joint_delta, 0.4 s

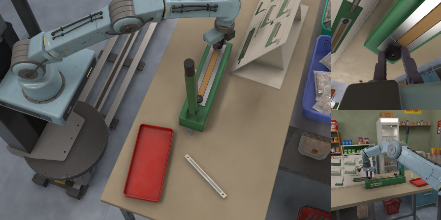R joints -24 57 10 46 -36 92 39, 668 318 91, 0 0 -100, -57 -82 0, 26. Torso joints 457. Base. Camera 823 -599 1329, -18 42 -89, 94 34 -3

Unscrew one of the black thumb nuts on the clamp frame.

R533486590544434481050494 B500500500
